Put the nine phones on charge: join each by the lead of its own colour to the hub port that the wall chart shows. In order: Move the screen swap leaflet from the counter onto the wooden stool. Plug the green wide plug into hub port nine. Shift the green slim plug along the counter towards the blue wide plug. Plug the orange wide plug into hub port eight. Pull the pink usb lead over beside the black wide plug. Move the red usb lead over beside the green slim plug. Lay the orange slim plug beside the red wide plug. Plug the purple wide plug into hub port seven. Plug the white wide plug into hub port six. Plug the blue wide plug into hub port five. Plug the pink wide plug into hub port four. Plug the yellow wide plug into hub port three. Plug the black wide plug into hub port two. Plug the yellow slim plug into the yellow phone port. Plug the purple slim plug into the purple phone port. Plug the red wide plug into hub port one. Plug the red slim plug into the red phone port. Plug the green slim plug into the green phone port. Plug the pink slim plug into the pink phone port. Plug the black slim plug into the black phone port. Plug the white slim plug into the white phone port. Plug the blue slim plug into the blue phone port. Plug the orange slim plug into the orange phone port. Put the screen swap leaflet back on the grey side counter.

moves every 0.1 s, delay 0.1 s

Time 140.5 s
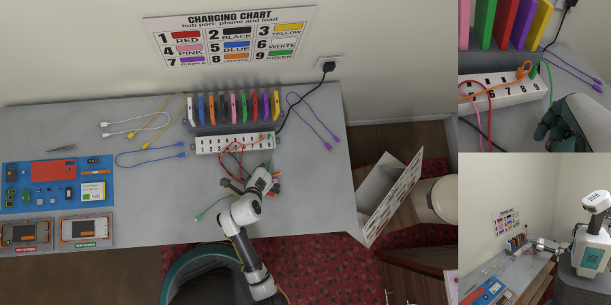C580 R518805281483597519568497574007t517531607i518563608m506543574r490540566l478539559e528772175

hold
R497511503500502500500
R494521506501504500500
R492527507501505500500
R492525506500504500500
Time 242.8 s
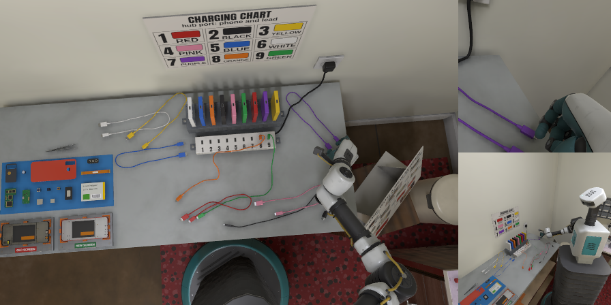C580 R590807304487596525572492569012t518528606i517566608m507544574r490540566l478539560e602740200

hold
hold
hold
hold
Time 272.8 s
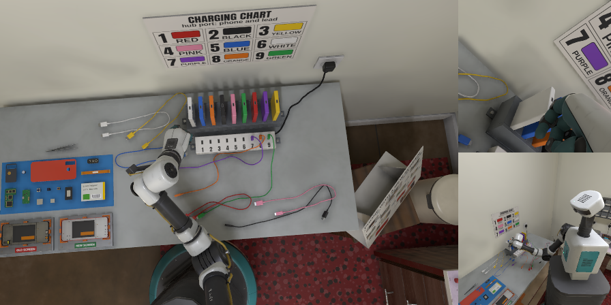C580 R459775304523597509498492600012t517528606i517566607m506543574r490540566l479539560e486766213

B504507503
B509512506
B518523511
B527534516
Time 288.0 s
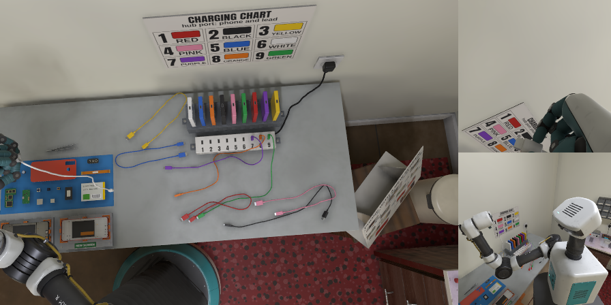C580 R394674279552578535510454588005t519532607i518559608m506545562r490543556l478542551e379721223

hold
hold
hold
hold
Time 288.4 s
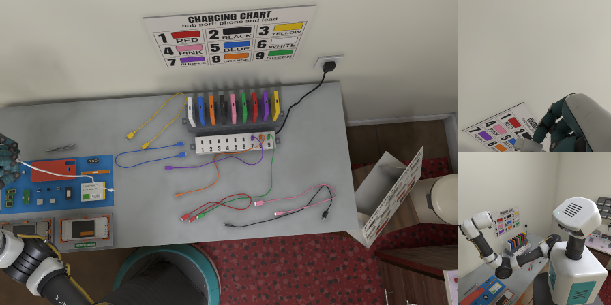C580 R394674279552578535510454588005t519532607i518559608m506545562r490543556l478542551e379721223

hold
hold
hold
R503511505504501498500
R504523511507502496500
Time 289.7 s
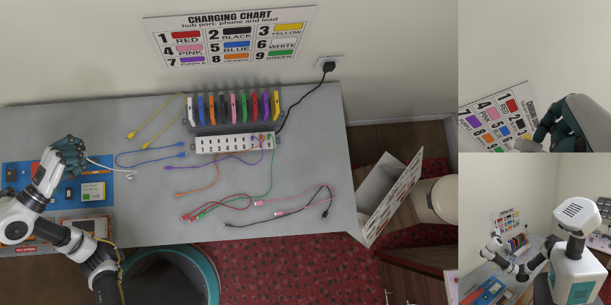C580 R415710287569560539507441580005t519532607i519559607m506545562r490543556l478542551e409758217

R548546503498503494500t500509496i502490494
R549545502498503494500t500510495i502489493
R551543502498503493500t500511495i501488493
R552542503497503492500t500512495i500487493
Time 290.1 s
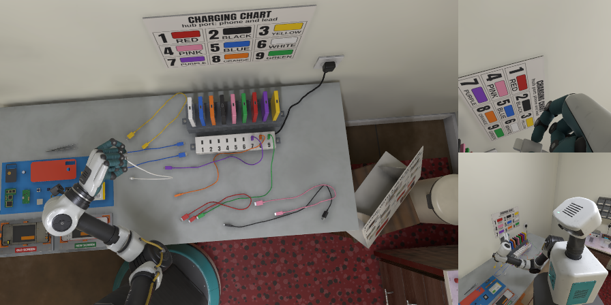C580 R438730287578553534504442581005t519532607i520559607m506545562r490543556l478542551e451767213

R552541503497503493500
R552541502497503493500
R552541502497503493500
R552541503496503494500t501513493
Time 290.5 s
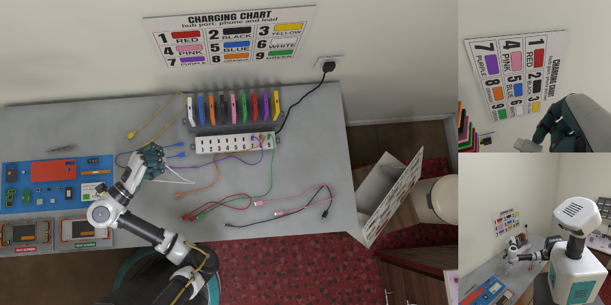C580 R457745288584546529501445583005t519532608i518558608m506545562r490543556l478542551e477759211

R552541504496502495500
R552541504495501495500
R552541505495500496500
R551541506494500497500
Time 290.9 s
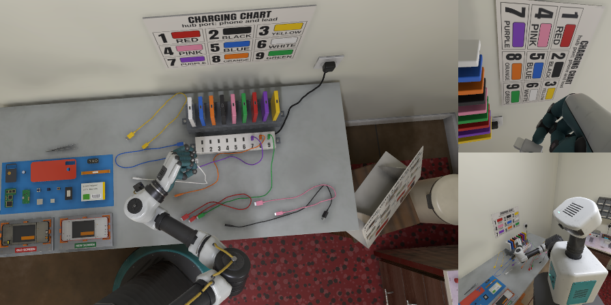C580 R478762289588541525499450587005t519532608i518558607m506545562r490543556l478542551e500742210

R550541511493499499500
R548540516493497501500
R546539521492496504500
R544538525491496506500
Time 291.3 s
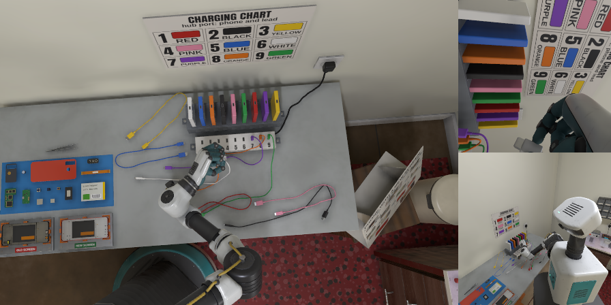C580 R498778294588542523496459591005t519532608i518558607m506545562r490543556l478542551e508729212

R540536529490495507500
R534535529489494508500
R520529526485496505500
R506524523482498502500
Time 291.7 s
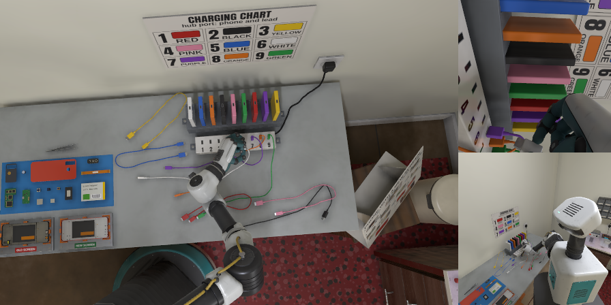C580 R514793305582554521493473596005t519532608i518558607m506545562r490543556l478542551e508726214

R497518518484499500500
R497513513487499500500
R499507507493499500500
Rt500510496i502492495
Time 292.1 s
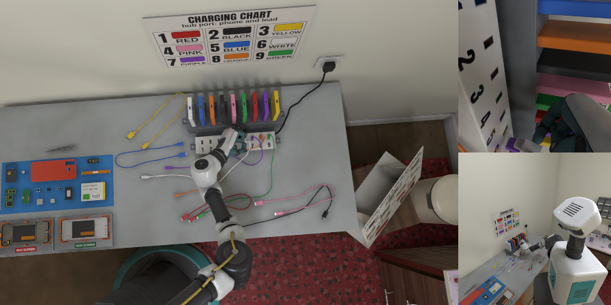C580 R514800312582557509492494600005t519532608i518558607m506545562r490543556l478542551e502735216

R501502500t499506497i501495496
hold
hold
Ri501494497
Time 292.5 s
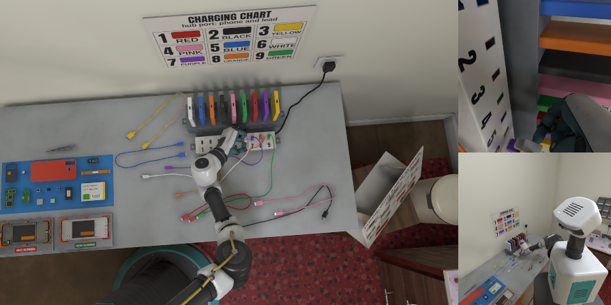C580 R514800312582557510492495600005t519532607i518559607m506545562r490543556l478542551e501736216

hold
hold
hold
hold
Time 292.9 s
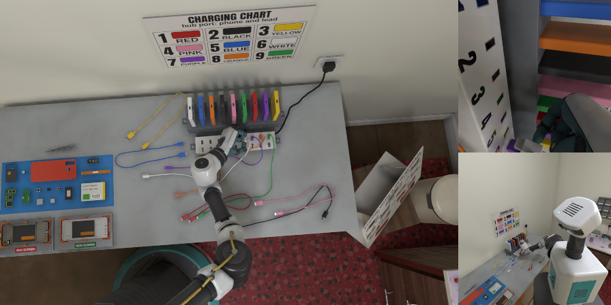C580 R514800312581557510492495600005t519532607i518559607m506545562r490543556l478542551e501736216

hold
hold
hold
hold
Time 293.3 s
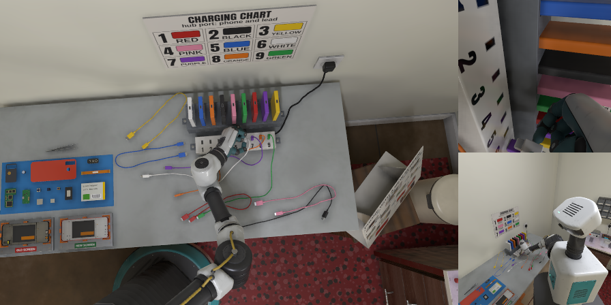C580 R514800312581557510492495600005t519532607i518559607m506545562r490543556l478542551e501736216

hold
hold
hold
hold
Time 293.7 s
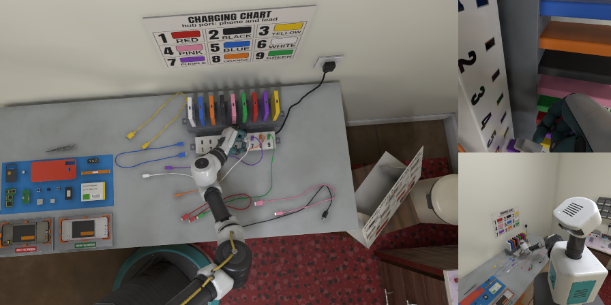C580 R514800312581557510492495600005t519532607i518559607m506545562r490543556l478542551e501736216

hold
hold
hold
hold
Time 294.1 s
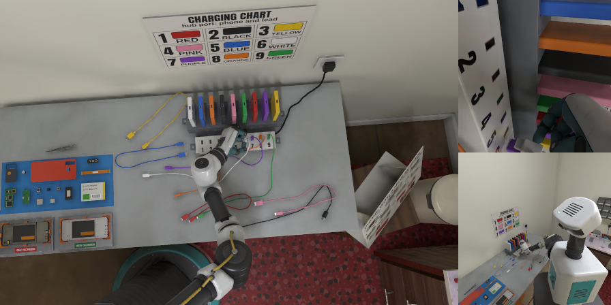C580 R514800312581557510492495600005t519532607i518559607m506545562r490543556l478542551e501736216

hold
hold
hold
hold
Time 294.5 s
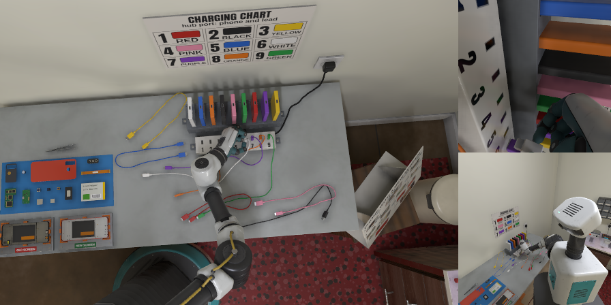C580 R514800312581557510492495600005t519532607i518559607m506545562r490543556l478542551e501736216

hold
hold
hold
hold
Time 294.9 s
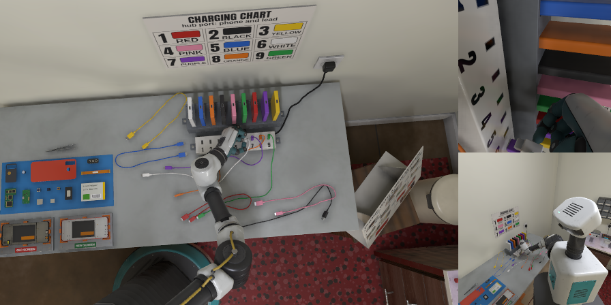C580 R514800312581557510492495600005t519532607i518559607m506545562r490543556l478542551e501736216

hold
hold
hold
hold
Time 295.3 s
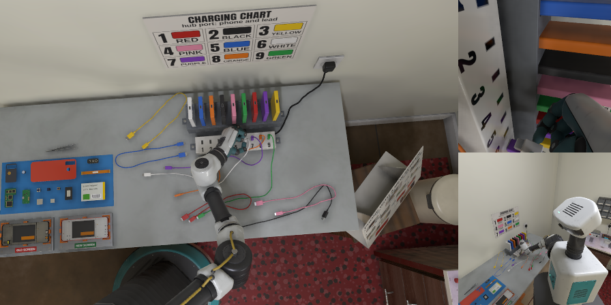C580 R514800312581557510492495600005t519532607i518559607m506545562r490543556l478542551e501736216

hold
hold
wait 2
R501505504497498500500
R501509508494496501500
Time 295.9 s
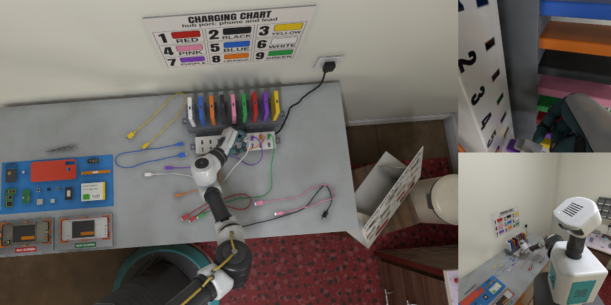C580 R514800312582557510492495600005t519532607i518559607m506545562r490543556l478542551e501736216

R501510507495496501500
R501509503
hold
R502504500
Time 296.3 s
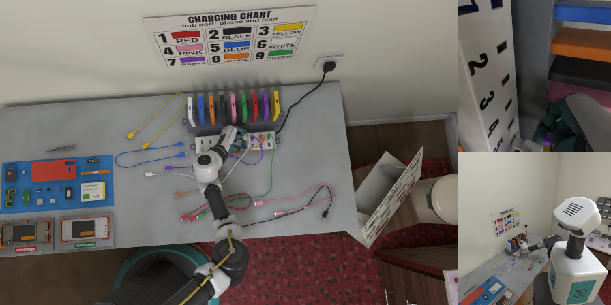C580 R513803314581558510487501599005t519532607i518559607m506545562r490543556l478542551e499738217

hold
hold
R501501501
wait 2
R501502501
R500502502
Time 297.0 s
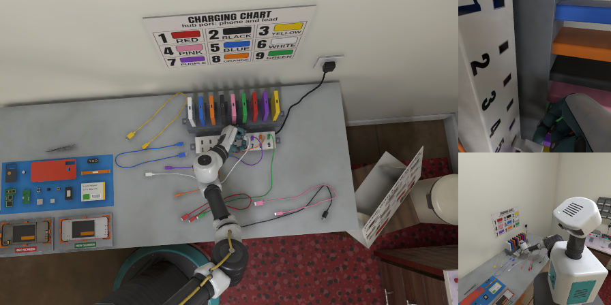C580 R514803314581558510487501599005t519532607i518559607m506545562r490543556l478542551e499739217

hold
R501503501
hold
R501503500
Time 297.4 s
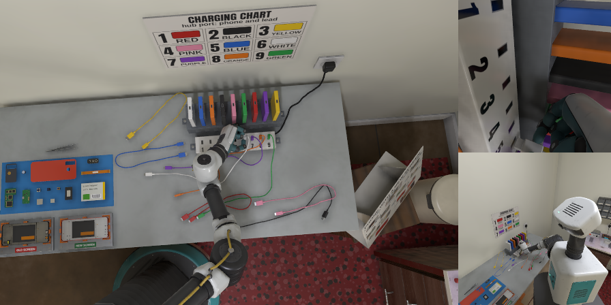C580 R513803315581558510487500599005t519532607i518559607m506545562r490543556l478542551e498739217

R501504500
R501505500
R501505500
R502504500
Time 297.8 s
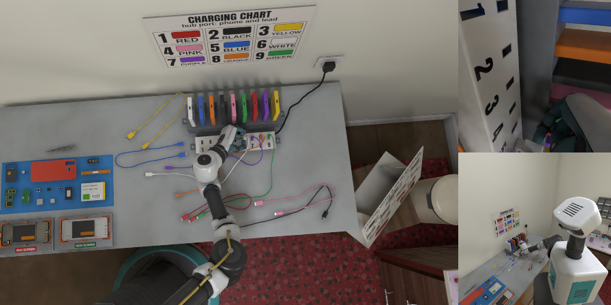C580 R513804315581558510487501599005t518532607i518559607m506545562r490543556l478542551e497740216

R502504500
hold
Rt501507496
Rt501509496i501493497
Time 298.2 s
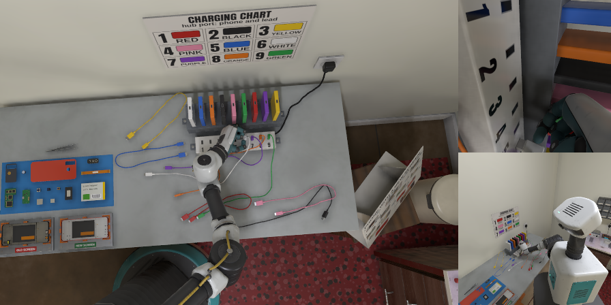C580 R513805314581558510487500599005t518532607i518559607m506545562r490543556l478542551e497741216

Rt502510495i502492496
Rt502512494i502490495
R501503501t502513493i502489494
R500503501499500500500t502514493i502488494
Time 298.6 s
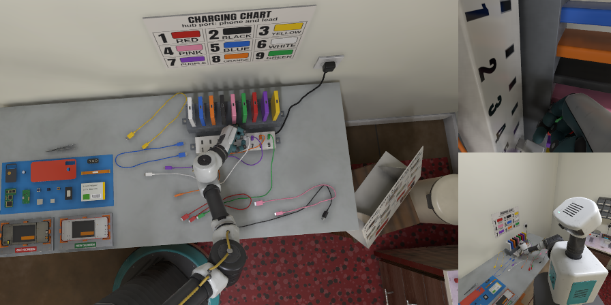C580 R513805315581558510487500599005t518532607i518559607m506545562r490543556l478542551e497741216

hold
R500503501
R499503501
hold
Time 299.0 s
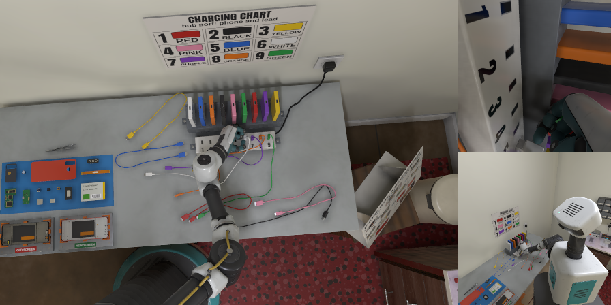C580 R513805315581558510487501599005t518532608i518559608m506545562r490543556l478542551e497741216

R499503501
R499504501
hold
hold
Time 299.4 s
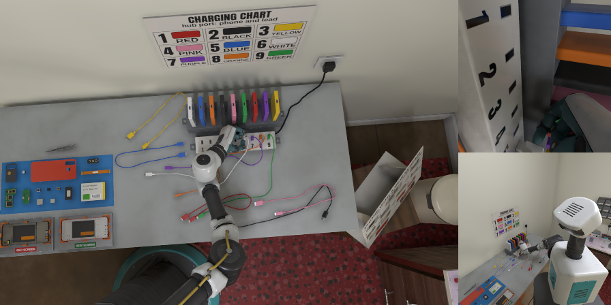C580 R512805315581558510487501599005t518532608i518558608m506545562r490543556l478542551e496741216

hold
hold
Rt502512493i502490494
R501504500i502491495
Rt502512494
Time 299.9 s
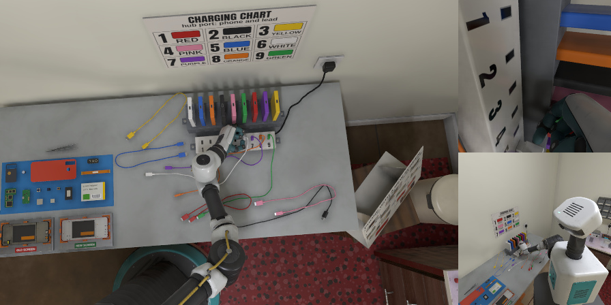C580 R512805315581558510487501599005t518532608i518558608m506545562r490543556l478542551e496741216

Rt502511494
Rt501511494
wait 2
R501501499t501510495i501492496
R501499497
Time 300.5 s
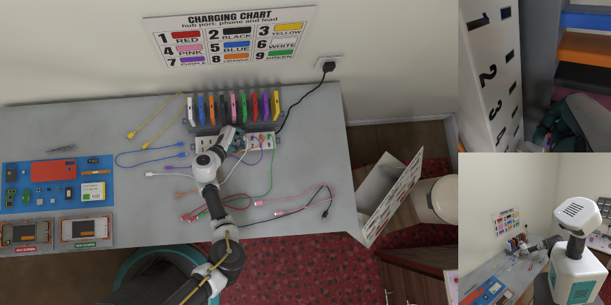C580 R512805315581558510487500599005t519532607i518558608m506545562r490543556l478542551e496741216

R501495496t501508496i501494497
R500493495t500505497i500496498
R499495496501502501500i500497498m500500501r500500501l500499501
R498498498503505503500t500504498m500499502
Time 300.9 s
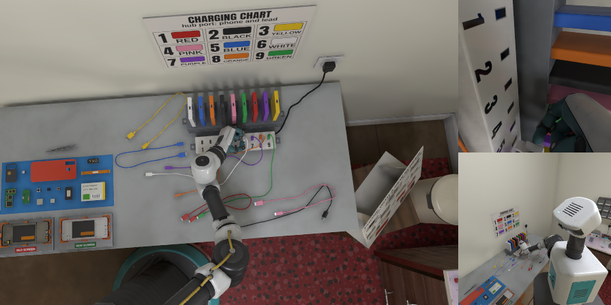C580 R512802313581558510487501599005t519532607i518559608m506545562r490543556l478542551e500737216

R496499500506508506500i501497498
R494499500509511508500r500500501l501500501
R492499500512515510500
R491498499514517512500
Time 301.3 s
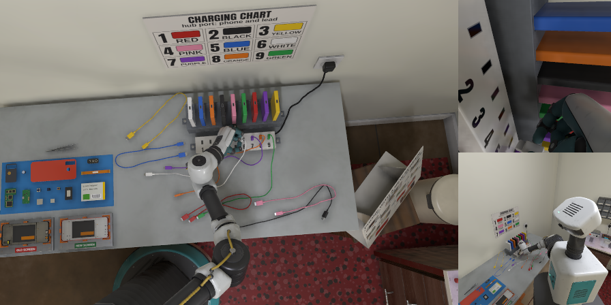C580 R509801312576565506501490599004t519532607i519559608m506544564r490543557l478541552e498739217

R490497500514518512500
R491498499514518512500
R491499499514518513500
R491498499515518513500
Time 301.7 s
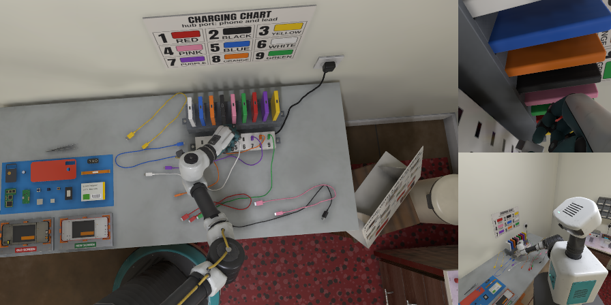C580 R504800312564577502530472591004t519532607i519559608m506544564r490543557l478542552e495742218

R491498498514518512500
R491498498514518512500
R491498499514518512500
R492500499515518513500
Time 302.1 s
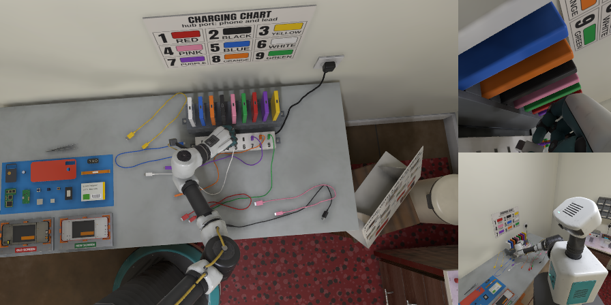C580 R500799311552585504555463575004t519532607i519559608m506544564r490543557l478542552e492744219

R493503498514518513500
R493506499514518513500
R493507499514518513500
R493507499514518512500
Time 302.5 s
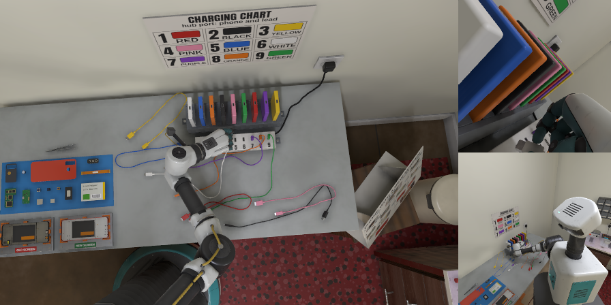C580 R495800311537592512578462549004t519532607i519559608m506544564r490543557l478542552e488747220

R494507499514518512500
R494508499515519513500
R493507500515518513500
R493508499514518513500
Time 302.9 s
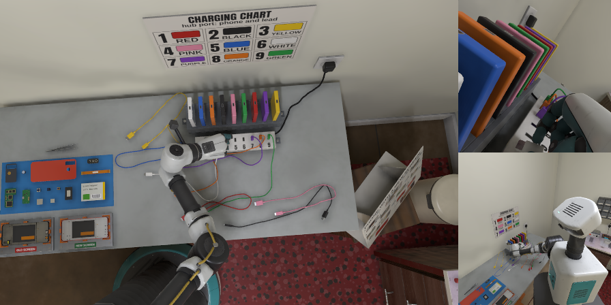C580 R491802311525594524594470518004t519532607i519559608m506544564r490543557l478542552e484749221

R493508499514518512500
R494507499513517512500
R495506499511514510500
R496506499509511508500
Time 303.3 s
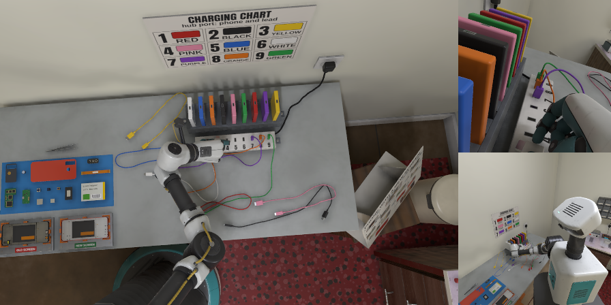C580 R487805311516591539598489485004t519532607i519559608m506544564r490543557l478542552e481751221

R498507499506507505500
R499507500503504503500
R500508500
R501509500
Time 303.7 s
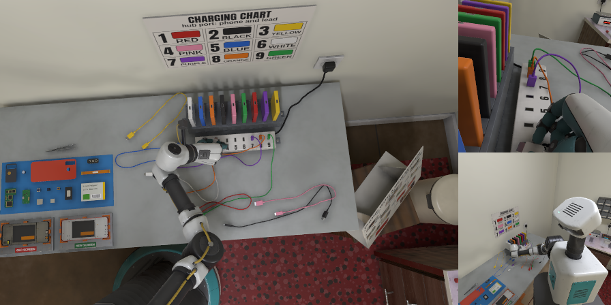C580 R486807311514588545597496476004t519532607i519559608m506544564r490543557l478542552e480752221

R502508500
Rt500502499m500500501
Rt500501500i500499500
Rt500499500i500501500m500500499
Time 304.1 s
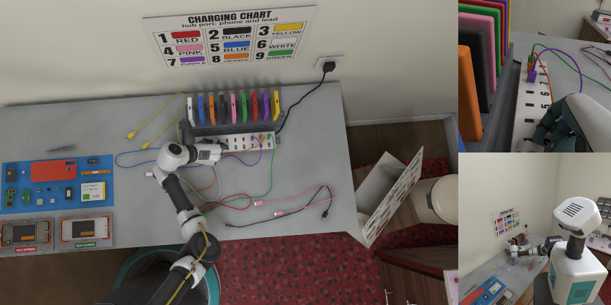C580 R486809311514588545597497476004t519532607i519559608m506544564r490543557l478542552e479753221

Rt500497500i500503500m500500499
Rt500496500i500504500
hold
Rt500499500i500502500m500500501
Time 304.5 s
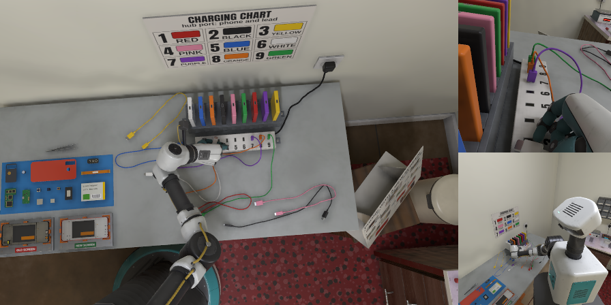C580 R486809311514588545597497476009t519529607i519562608m506544564r490543557l478542552e479753221

Rt499501500i499501500m500499505r500500502l500499502
R501502500i499501500m500499507r500497504l501497503
R501504500501500500500t498501500m500499507r500497504l501498504
R501506499502500500500m500500505r500499502l501498503
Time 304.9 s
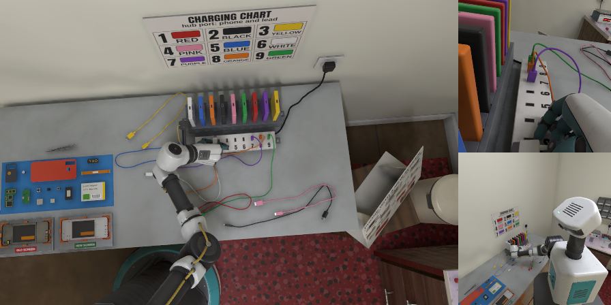C580 R486809311514588545597497476009t519529607i518563608m506543568r490542559l479540554e479753221

R501506498r500500502l500500502
R501506498t500505500i501495500m500501502r500500505l500500504
R501506499t499505500
Ri500499500
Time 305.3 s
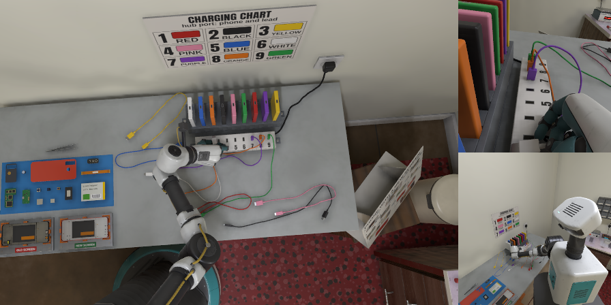C580 R485810311514587547597497476008t519531606i518563608m506543573r490540563l479539557e478754220

Rt499502499i500498498r500501500
Rt499505498i501495497m500500497r500500497l500500498
Rt499507496i501492496l501500497
R502505499500500500500m500500497r500500497
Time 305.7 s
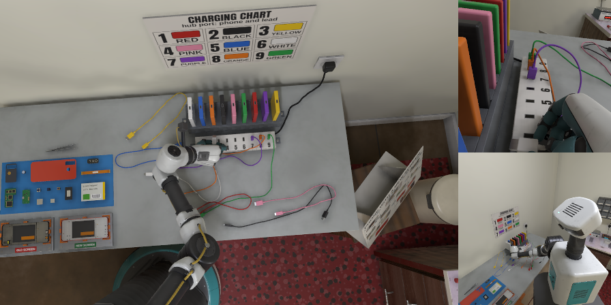C580 R485810311514587546597497476005t519533606i518561607m506544573r490541565l479539560e478754220

Rm500500497r500500497l501501497
R502504499m500500497r500500497
Rm500500497r500500497l500500498
Rm500500497r500500497l500500498
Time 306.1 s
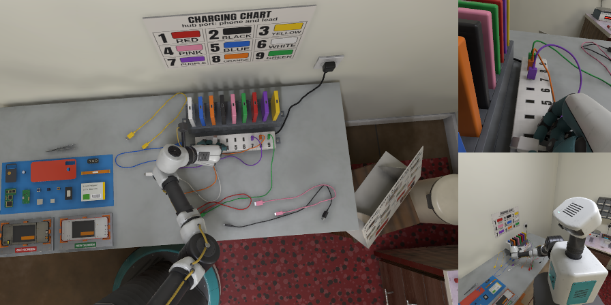C580 R485810311514587547597497476004t519533605i518560607m506544569r490540561l479540556e478754220

hold
Rm500500497r500501497l500501498
Rt499508497i501492497m500500497l500501498
R502499499t500511495i502489495m500501498r499501498
R502495498m500501498r499501499l500501499
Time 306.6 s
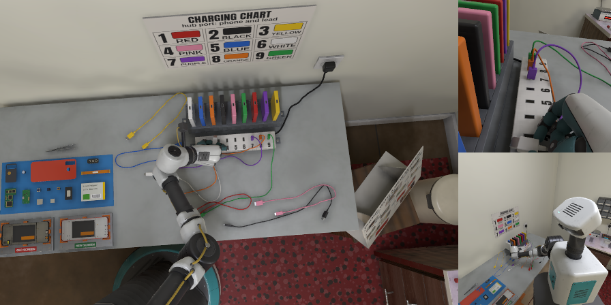C580 R485810311514587547597497476004t519533605i518560607m506544564r491541557l479540552e478754220

R503490498499499499500t500510495i502490495l500501499
R504489496497497497500t499506497i501493497r500501499
R506490497494494494500t499505498i501495498r500501499
R509493498491491490500r500502499
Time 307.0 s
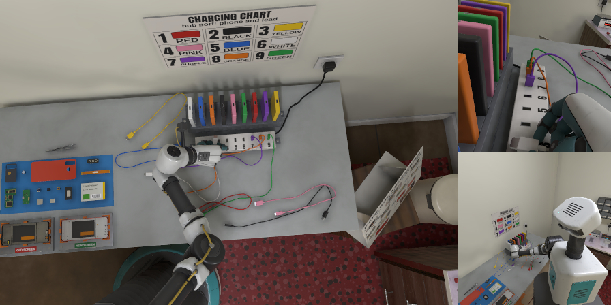C580 R486806310516588544597493479004t519533606i518560607m506545562r490542556l478541551e482752220

R511494499488487486500
R512494498486485484500i501494497
R513493498485484482500t500505498i501494498
R513494498485484482500t500507497i501493497
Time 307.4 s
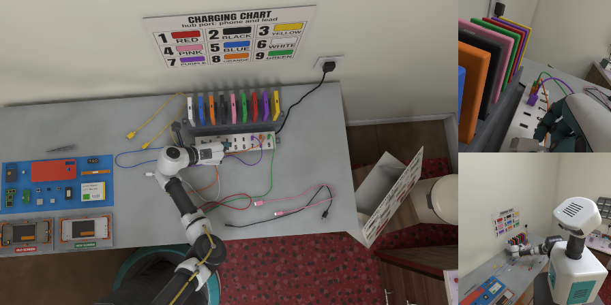C580 R491803308527591532596471501004t518533606i518560607m506545562r490543556l478542551e483751219

R512494497484484483500t501508496i502492496
R512494497484484483500t501509495i502491495
R513494498485484482500t500508496i501492496
R514495498485484482500t500509496i501491496
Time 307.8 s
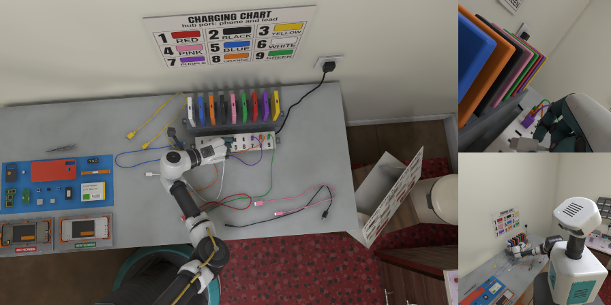C580 R496799307544588519582452531004t519533606i519560608m506545562r490543556l478542551e485751218

R515496499485483483500t500510495i502490495
R515496500484483483500t500507497i501494497
R516497500484484482500t500505498i501495498
R516497500485484482500t500506497i501494497
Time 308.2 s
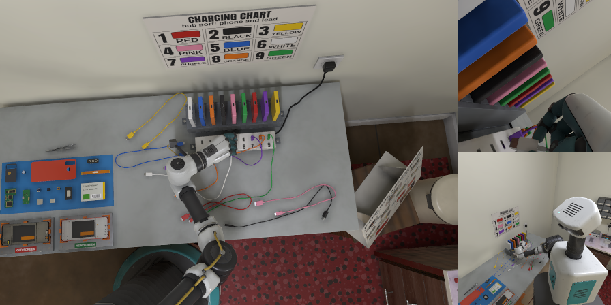C580 R502796306562578512557445561004t519533606i518560608m506545562r490543556l478542551e490749215

R517497500485483483500t500507497i501493497
R516497500485483483500t500505497i501495497
R517498500485484483500t500505498
R516499500485485484500
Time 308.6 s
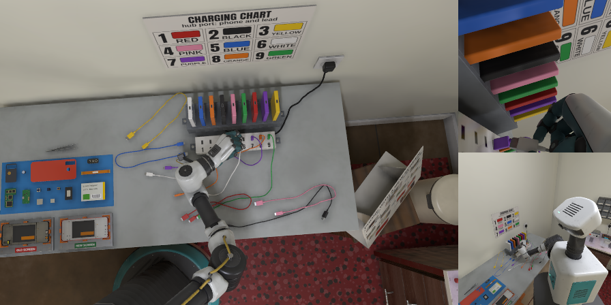C580 R509794306577562513526450583004t519533606i518560608m506545562r490543556l478542551e497744213

R513501503485487487500
R509505506485491491500
R505510511485496495500
R502515514484498498500
